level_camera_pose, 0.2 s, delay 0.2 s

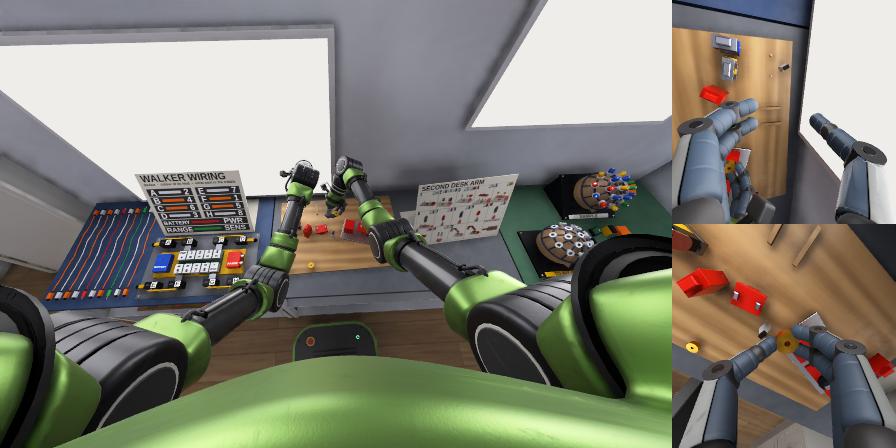R -2 827 515, 0 100 0, 69 0 72, 13, tips 0 -14 144, 12 16 146, -12 16 146. L -139 735 590, -18 95 24, -2 -24 97, 57, tips 0 38 145, 12 -37 147, -12 -37 147. Base. Camera 1685, 0 87 49, 100 0 0
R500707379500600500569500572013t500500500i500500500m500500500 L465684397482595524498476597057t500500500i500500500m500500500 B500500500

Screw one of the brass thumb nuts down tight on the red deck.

R500704378500600500569500572000t500521490i500481491m500481492 L465681397482595524498476597058t500499500
